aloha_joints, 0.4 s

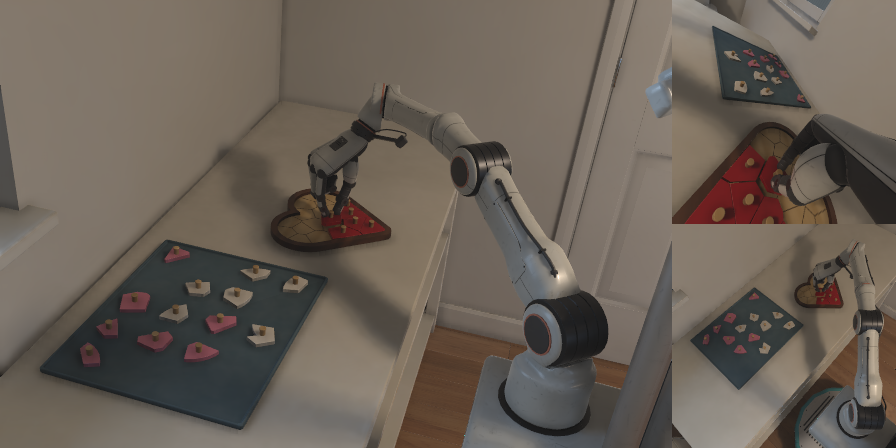R joints 48 57 41 5 104 -130, 632 -426 835, 0 2 -100, 70 71 1, 0, tips 22 51 177, 22 82 178, 9 63 92, -15 60 81, -31 59 74. Torso joints 364. Base. Camera 157 1191 1775, 24 -83 -50, -95 -31 7
[0.831, 0.996, 0.717, 0.092, 1.811, -2.264, 0.00, 0.022, 0.051, 0.177, 0.022, 0.082, 0.178, 0.009, 0.063, 0.092, -0.015, 0.060, 0.081, -0.031, 0.059, 0.074, 0.364, 0.000, 0.000, 0.000]

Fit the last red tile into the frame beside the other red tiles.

[0.830, 1.039, 0.660, 0.063, 1.864, -2.312, 0.00, 0.023, 0.058, 0.175, 0.024, 0.076, 0.176, 0.009, 0.063, 0.092, -0.015, 0.060, 0.081, -0.030, 0.059, 0.074, 0.364, 0.000, 0.000, 0.000]
